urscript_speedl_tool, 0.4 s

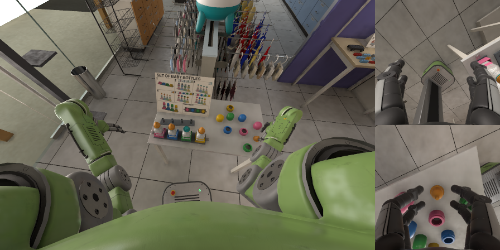R 518 775 358, 0 100 -1, -50 -1 -87, 54, tips 19 -35 146, 18 35 147, -18 35 147, -18 -35 146. L -425 628 277, 0 100 0, 69 0 72, 126, tips 18 74 147, 18 -74 147, -18 -74 147, -18 74 147. Base. Camera 845, 0 87 50, 100 0 0

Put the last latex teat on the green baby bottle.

speedl(in_tool([0.000, 0.000, 0.008, 0.00, 0.00, 0.00]), a=5) # right
rq_move(154) # right
set_thumb([0.000, 0.008, 0.000]) # right
set_index([0.000, -0.007, 0.000]) # right
set_middle([0.000, -0.007, 0.000]) # right
set_ring([0.000, 0.006, 0.000]) # right
speedl(in_tool([0.000, 0.000, 0.000, 0.00, 0.00, 0.00]), a=5) # left
rq_move(0) # left
set_thumb([0.000, 0.000, 0.000]) # left
set_index([0.000, 0.000, 0.000]) # left
set_middle([0.000, 0.000, 0.000]) # left
set_ring([0.000, 0.000, 0.000]) # left
set_base([0.000, 0.000, 0.000])
